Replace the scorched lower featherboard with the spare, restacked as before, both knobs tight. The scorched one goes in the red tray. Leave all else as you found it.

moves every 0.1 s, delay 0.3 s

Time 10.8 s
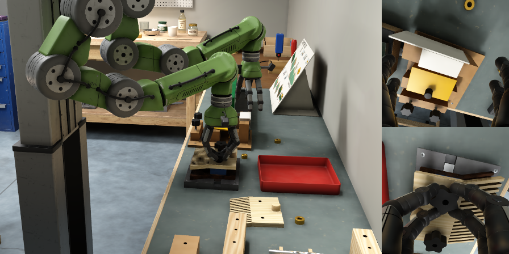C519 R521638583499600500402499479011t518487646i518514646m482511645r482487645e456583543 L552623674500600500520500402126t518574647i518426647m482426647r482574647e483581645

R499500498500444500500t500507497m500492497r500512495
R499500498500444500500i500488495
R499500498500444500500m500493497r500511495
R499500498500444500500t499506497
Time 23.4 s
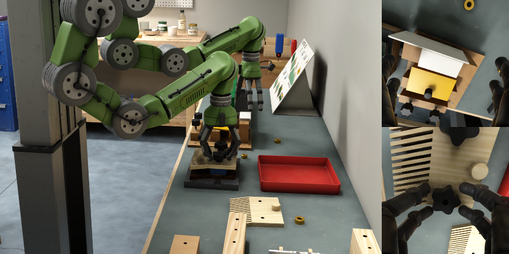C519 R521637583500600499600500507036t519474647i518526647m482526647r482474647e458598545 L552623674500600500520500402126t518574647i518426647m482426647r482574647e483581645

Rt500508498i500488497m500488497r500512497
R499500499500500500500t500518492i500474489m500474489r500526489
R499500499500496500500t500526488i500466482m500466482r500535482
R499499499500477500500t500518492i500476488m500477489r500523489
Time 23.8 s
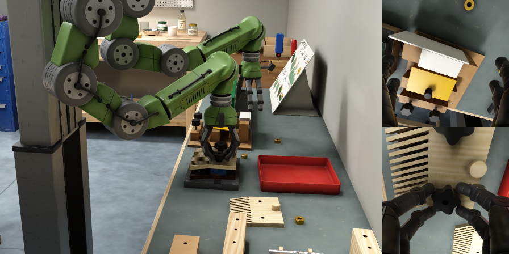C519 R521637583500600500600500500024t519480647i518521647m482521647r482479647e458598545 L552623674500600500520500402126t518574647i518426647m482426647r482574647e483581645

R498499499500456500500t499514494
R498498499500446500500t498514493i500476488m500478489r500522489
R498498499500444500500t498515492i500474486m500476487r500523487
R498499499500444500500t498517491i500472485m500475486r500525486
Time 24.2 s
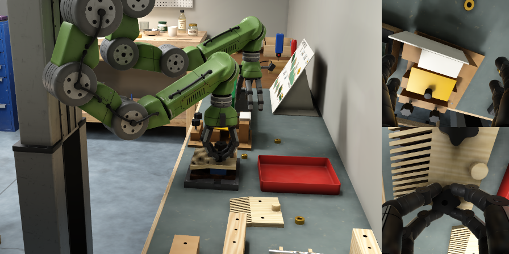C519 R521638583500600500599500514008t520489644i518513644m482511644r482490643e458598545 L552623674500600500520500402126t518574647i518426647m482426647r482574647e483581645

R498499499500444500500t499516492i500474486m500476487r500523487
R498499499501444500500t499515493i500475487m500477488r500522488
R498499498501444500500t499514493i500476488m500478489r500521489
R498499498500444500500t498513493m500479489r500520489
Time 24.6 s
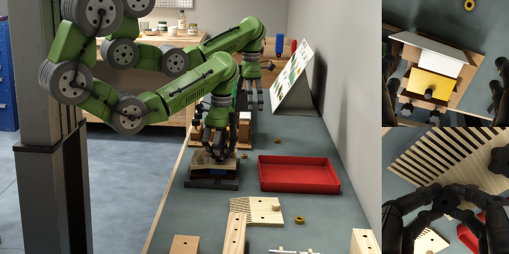C519 R521637583500600500558500582008t520489644i518513644m482511644r482490643e457594544 L552623674500600500520500402126t518574647i518426647m482426647r482574647e483581645

R498499498500444500500t498512494i500477489m500479490r500520490
R498499498500444500500i500478489m500480490r500519490
R498499498500444500500
R498499498500444500500t499511495i500479490m500481491r500518491
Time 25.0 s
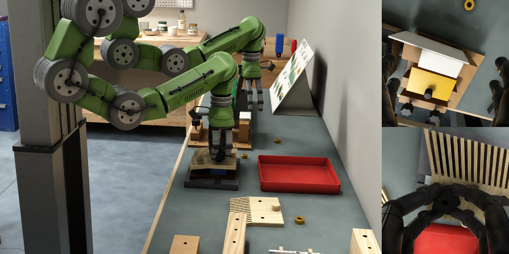C519 R521637583500600500478500598007t520489644i518513644m482511644r482490643e457591544 L552623674500600500520500402126t518574647i518426647m482426647r482574647e483581645

R499499498500444500500e500496500
R499499498500444500500
R499499498500444499500e500500500
R499499498500444499500e500502500
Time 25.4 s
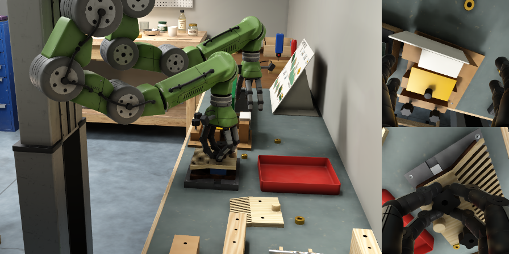C519 R521637583500600500413499549008t520489644i518513644m482511644r482490643e456587543 L552623674500600500520500402126t518574647i518426647m482426647r482574647e483581645

R500499498500444500500t498510495i500480491m500483492r500517492e501502501
R500499498500444500500
R500499498500444500500i500481491r500516492e501499500
R500499499500444500500
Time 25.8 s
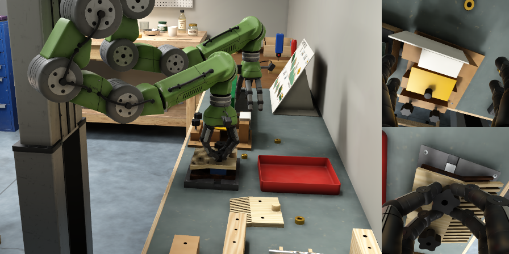C519 R521637583500600500405500468008t520489644i518513644m482511644r482490644e456587543 L552623674500600500520500402126t518574647i518426647m482426647r482574647e483582645

R500499499500444500500
R500499499500444499500 L499499499
R500499499500447499500
R500499499500467500500
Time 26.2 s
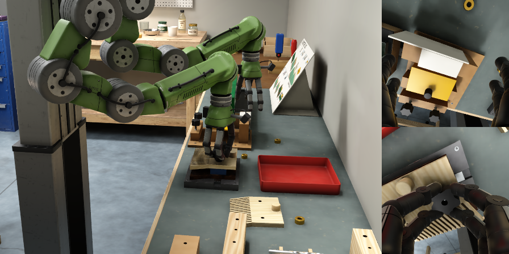C519 R521637583499600500460499408008t520488644i518513644m482511644r482490644e456586543 L552623674500600500520500402126t518574647i518426647m482426647r482574647e483582645

R499499500500488500500
R499499500t499508496i500484493m500486494r500513494
Rt499510495i500482491m500484492r500516492
Rt499511495i500481491m500483492
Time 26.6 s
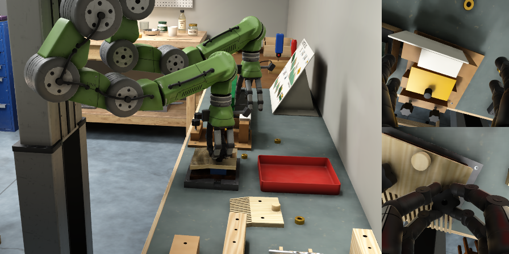C519 R521637583500600499528499404008t520488644i518513644m482511644r482489644e456583543 L552623674500600500520500402126t518574647i518426647m482426647r482574647e483582645

Rt499505497i500488494m500490495r500510495
R499499500501501500500t499494501i500502500m500504500r500496501
Rt499487502i500512502m500514502r500486503e501505500
R499499500500501500500t499486503i500514503m500515503r500484503
Rt499487502i500513502m500513502r500483502
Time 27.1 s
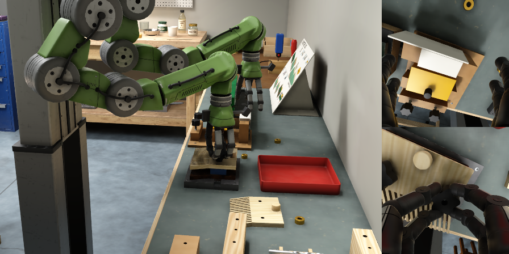C519 R521637583500600499530499405008t520488644i518513644m482511644r482489644e456583543 L552623674500600500520500402126t518574647i518426647m482426647r482574647e483582645

R499499500500505500500t499494501i500506501m500505501r500491501
R499500499500524500500t499499500i500501500r500498500
R499500499500543500500t500502500r500502500
R499500499500553500500
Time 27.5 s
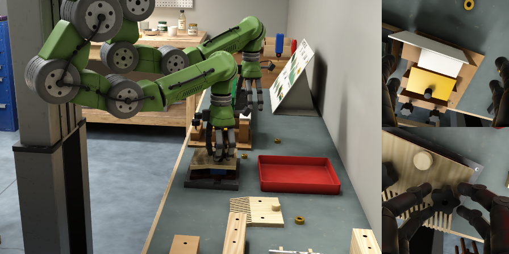C519 R521637583500600500529500404035t519474647i518525647m482525646r482475647e456584543 L552623674500600500520500402126t518574647i518426647m482426647r482574647e483582645

R499499499500556500500
R499500499500556500500
R499500499500556500500
R498500499500556500500
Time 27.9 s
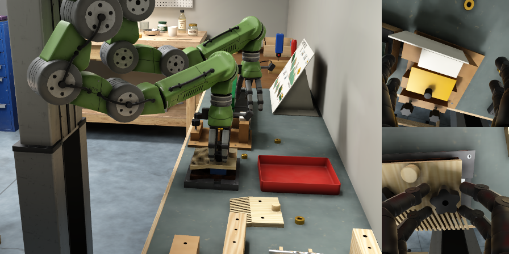C519 R521637583500600500476500403037t519473647i518527647m482526647r482473647e456587543 L552623674500600500520500402126t518574647i518426647m482426647r482574647e483582645

R499499499500556500500
R499499499500556500500
R499499500500556500500
R499500500500556500500
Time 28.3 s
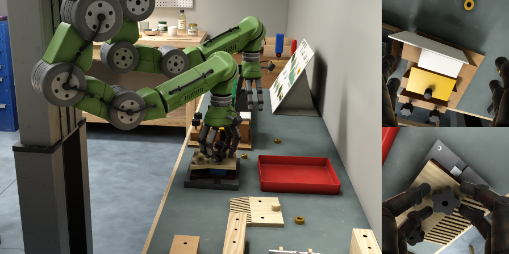C519 R521637583500600500412500453036t519474647i518526647m482526647r482473647e457592544 L552623674500600500520500402126t518574647i518426647m482426647r482574647e483582645

R499500499500555501500
R499500499500555501500e501501501
R499500499500556500500
R498499499500556500500e500501500
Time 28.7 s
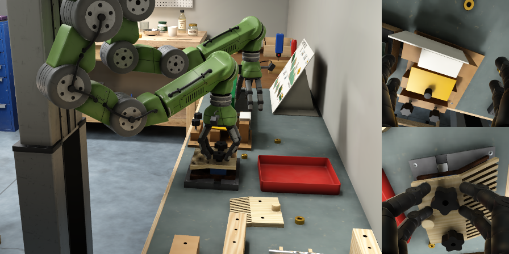C519 R521637583500600500406500535036t519474647i518526647m482526647r482474647e458596544 L552623674500600500520500402126t518574647i518426647m482426647r482574647e483582645

R498499499500556500500e501499500
R499500499500556500500e501498500
R499500500500556500500e501501500
R499500500500556500500e501501500
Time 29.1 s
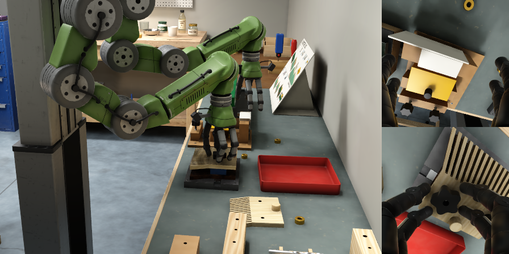C519 R521637583500600500462500593036t519474647i518526647m482526647r482474647e458597544 L552623674500600500520500402126t518574647i518426647m482426647r482574647e483582645

R499499499500556500500e501500500
R499499499500556500500e501499500
R499499499500556500500e501500500
R499500499500556499500e501501500
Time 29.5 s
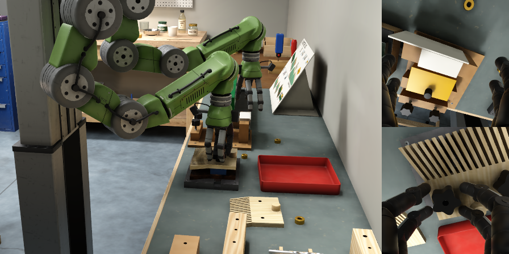C519 R521637583500600500544500590036t519474647i518526647m482526647r482474647e458597545 L552623674500600500520500402126t518574647i518426647m482426647r482574647e483582645

R499500499500552499500
R499499499500533500500
R499499500501512500500
hold
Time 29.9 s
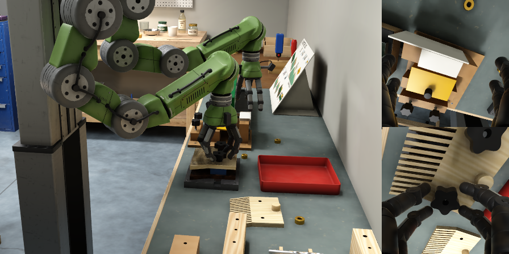C519 R521637583500600499596500528036t519474647i518526647m482526647r482474647e458597545 L552623674500600500520500402126t518574647i518426647m482426647r482574647e483582645

hold
R499499499500501500500t500503500i500497500m500497500r500503500
R499499499500503500500t500509500i500491500m500492500r500508500
Rt500506500i500494500m500494500r500506500
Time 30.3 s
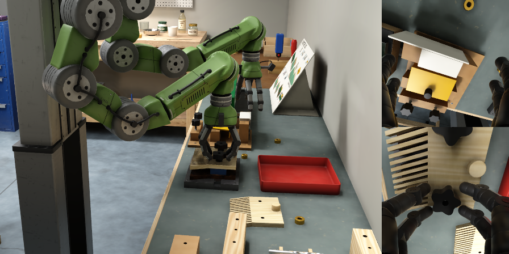C519 R521637583500600500600500498036t519474647i518526647m482526647r482474647e458599545 L552623674500600500520500402126t518574647i518426647m482426647r482574647e483582645

Rt500508497i500488496m500488496r500512496
R499500499500499500500t500502500i500498500m500498500r500502500
R499500499500496500500t500504500i500496500m500496500r500504500
R499499499500481500500i500503502m500499502
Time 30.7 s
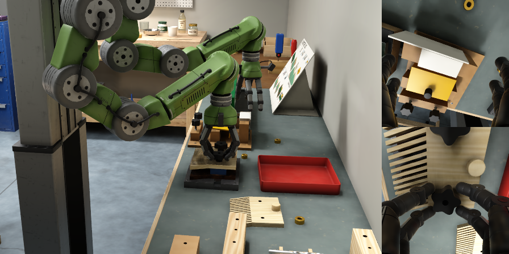C519 R521637583500600500600500496024t519480647i518521647m482521647r482479647e459599545 L552623674500600500520500402126t518574647i518426647m482426647r482574647e483582645

R499499499500463500500r500503501
R499500498500451499500t499509496i500486495m500487495r500513495
R499500498500447499500t499518492i500473487m500475488r500525488
R499499499500445500500t499520490i500470485m500473485r500527485
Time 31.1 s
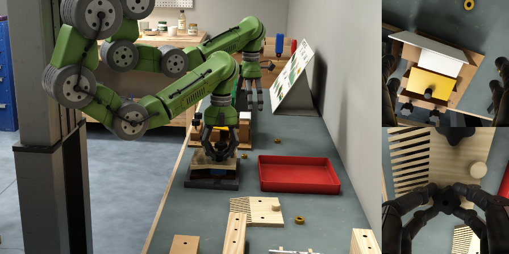C519 R521637583500600500600500508017t519484647i518517646m482516646r482483646e458598545 L552623674500600500520500402126t518574647i518426647m482426647r482574647e483582645

R499499499500444500500t499515493i500476488m500478488r500521489
R499498498500444500500t499510495i500481491m500482491r500517492
R499498498500444500500t499507497i500484493m500486494r500514494
R499498498500444500500t499505498i500486494m500488495r500512495
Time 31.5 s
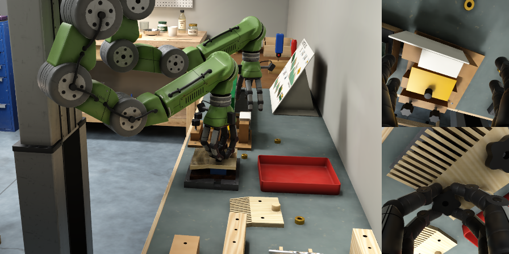C519 R521637583500600500566500575007t519490644i518513645m482512645r482488645e457595544 L552623674500600500520500402126t518574647i518426647m482426647r482574647e483582645

R499498498500443500500t499505498i500487495m500489496r500510496
R499498498500444500500t499504498i500488495m500490496r500509496
R499499498501444500500t499503499i500490496m500491497r500508497
R499499498501444500500t499502499i500491496m500493497r500507497
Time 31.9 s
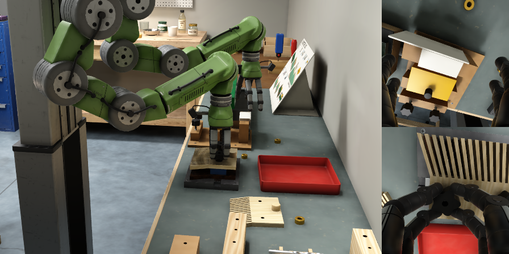C519 R521637583500600500488500599007t520490645i518513645m482512645r482488645e457591544 L552623674500600500520500402126t518574647i518426647m482426647r482574647e483582645

R499499499500444499500i500491497e500495500
R499499499500444499500i500492497r500506498e501500501
R500498499500444500500r500507498
R500499499500444500500i500491497r500508497e501498501
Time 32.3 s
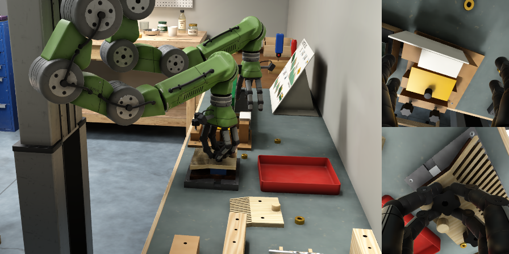C519 R521637583499600501418499558008t520489645i518514646m482513645r482487645e456588543 L552623674500600500520500402126t518574647i518426647m482426647r482574647e483582645

R500499499500444499500t499504499m500492497r500509497e500501500
R499499499500444499500i500490496e500500500
R499499499500444500500e501500500
R499499499500444500500t499503498i500491496m500493497r500507497e501501501
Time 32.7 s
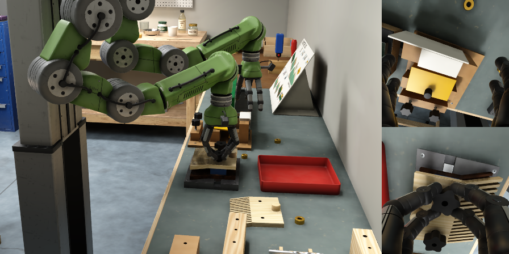C519 R521637583499600500402499478009t520489645i518514646m482513645r482486645e456587543 L552623674500600500520500402126t518574647i518426647m482426647r482574647e483582645

R499499499500448500500t499502499i500493497m500495498r500506498
R499499500500467500500t499501499i500494498m500496498r500505498
R499499500500487500500t499502499i500493497m500494498r500507498
Rm500494498r500506498
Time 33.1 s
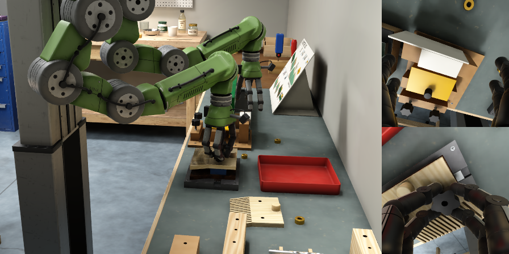C519 R521637583500600500450500413008t520489645i518514646m482512645r482486645e456587543 L552623674500600500520500402126t518574647i518426647m482426647r482574647e483582645

Rm500495498r500505498
Rr500506498
Ri500493498
Rt499500499i500495498m500497498r500504498
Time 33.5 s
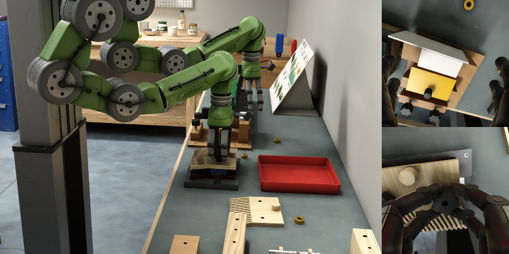C519 R521637583500600499479499402009t520488645i518514646m482513645r482486645e456586543 L552623674500600500520500402126t518574647i518426647m482426647r482574647e483582645

R499499499500501500500t499494501i500503500m500504500r500497500
Rt499486502i500511501m500512501r500489501
Rt499485502i500514501m500514501r500486501
R499499500501501500500t499485501i500512501m500512501r500486501
Rt500493500
R498500499500504500500t500498500r500497500
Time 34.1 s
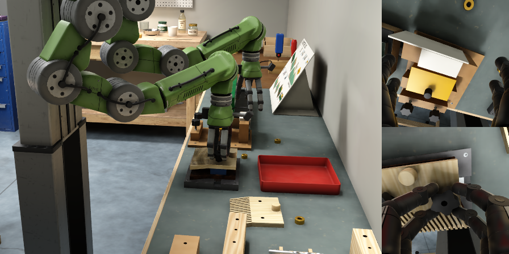C519 R521637583500600499478499403022t519480646i518519646m482519646r482481646e456586543 L552623674500600500520500402126t518574647i518426647m482426647r482574647e483582645

R498500499500509500500t500501500i500501500m500501500r500501500
R499500499500522500500
R499499499500540500500t500501500
R499499499500552500500
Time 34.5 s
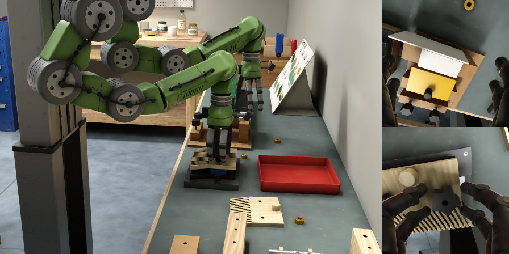C519 R521637583499600500475500403041t519470646i518528647m482528646r482471646e456586543 L552623674500600500520500402126t518574647i518426647m482426647r482574647e483582645

R499499499500555500500
R499500499499556500500
R499500500499556500500
R499500500500555500500
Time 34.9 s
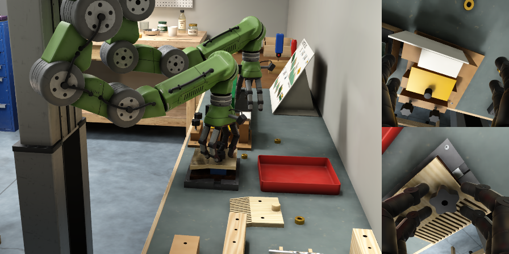C519 R521637583499600500422500437040t519472646i518528647m482528646r482472646e456589543 L552623674500600500520500402126t518574647i518426647m482426647r482574647e483582645

R499499499500556500500
R499499499500556500500
R499500499500556500500e502505501
R499500499500556500500
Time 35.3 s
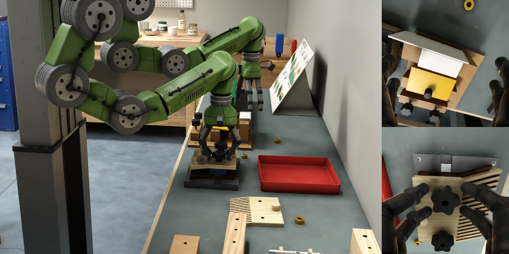C519 R521637583500600500401500515040t519472646i518528647m482528646r482472646e457594544 L552623674500600500520500402126t518574647i518426647m482426647r482574647e483582645

R499500499500556500500e501501500
R499499500500556500500e500499500
R499499500500555500500e500499500
R499500499500556500500e500500500
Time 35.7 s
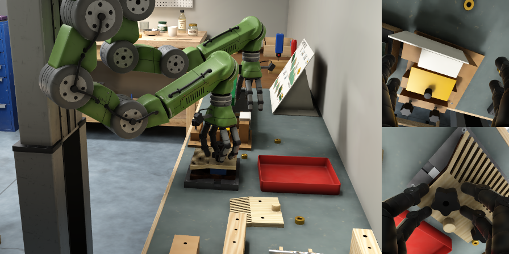C519 R521637583500600500445500584040t519472646i518528647m482528646r482472646e458597544 L552623674500600500520500402126t518574647i518426647m482426647r482574647e483582645

R499500499500556500500e500500500
R499500499501556500500e500501500
R499499499501556500500e500500500
R498499499500556500500e500499500
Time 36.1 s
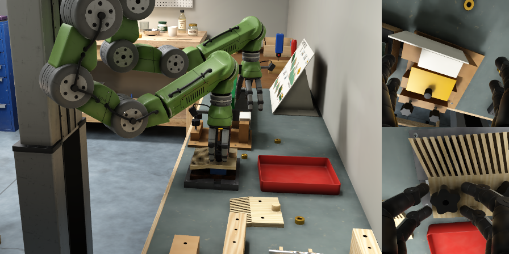C519 R521637583500600500525500597040t519472646i518528647m482528646r482472646e458597545 L552623674500600500520500402126t518574647i518426647m482426647r482574647e483582645

R498499499500556500500e500499500
R499500499500556500500
R499499499500556500500
R499499497500543500500
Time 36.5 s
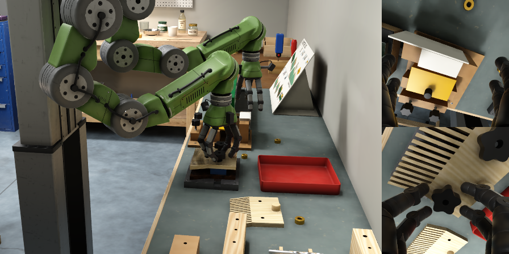C519 R521637583500600500589500546040t519472646i518528647m482528646r482472646e458597544 L552623674500600500520500402126t518574647i518426647m482426647r482574647e483582645

R497499492500521499500
R497500490
R497500494500500500500
hold
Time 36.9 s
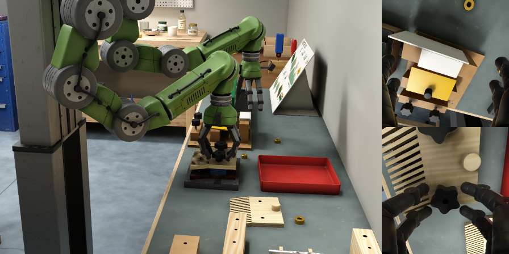C519 R521637582500600500598500478040t519472646i518528647m482528646r482472646e459599545 L552623674500600500520500402126t518574647i518426647m482426647r482574647e483582645

hold
hold
hold
R499499500500504500500t500502500i500497500m500498500r500502500e501498500
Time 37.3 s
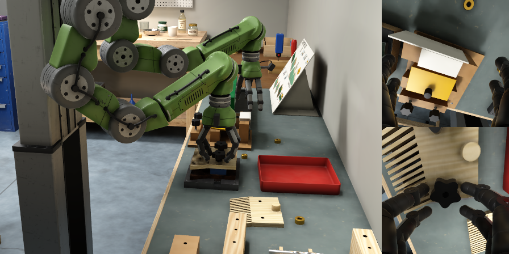C519 R520637580500600500597500477040t519472646i518528647m482528646r482472646e457600544 L551623674500600500520500402126t518574647i518426647m482426647r482574647e483582645

R498499500500508500500t500508500i500491500m500492500r500508500e501498500
R498499499t500502499i500496499m500496499r500503499
Rt500512496i500483494m500483495r500517495
Rt500503500i500499500m500497500r500502500
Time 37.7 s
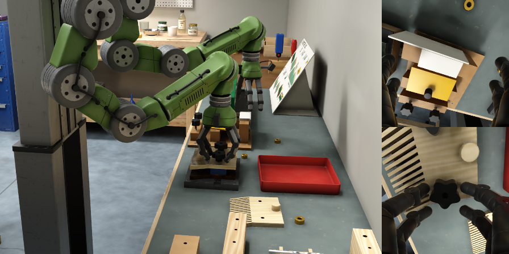C519 R520637580500600500596500473038t519473646i518527647m482527646r482473646e457599544 L552623674500600500520500402126t518574647i518426647m482426647r482574647e483582645

R499499499500497500500t500499502i500502501m500498502r500502502
R500499499500485500500t500501500i500495499m500500501r500500501
R502500499500472500500t500513495i500478492m500482493r500518493
R503499499500458500500t500524489i500464482m500467482r500533482
